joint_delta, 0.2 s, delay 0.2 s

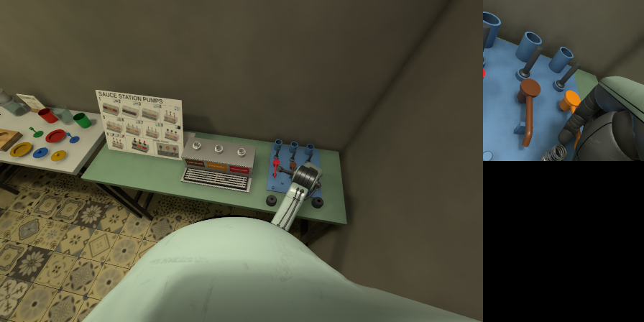R joints 41 4 107 -5 -74 7, 480 -339 48, 0 0 -100, 67 -75 0, 15, tips 19 32 149, 20 80 150, 8 53 90, -13 48 80. Torso joints 637. Base. Head -8 56. Camera 100 -10 845, 55 -8 -83, -14 -99 0

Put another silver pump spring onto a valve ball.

R500500500500501500495t500505500i500496500m500500500r500500499 B500500500
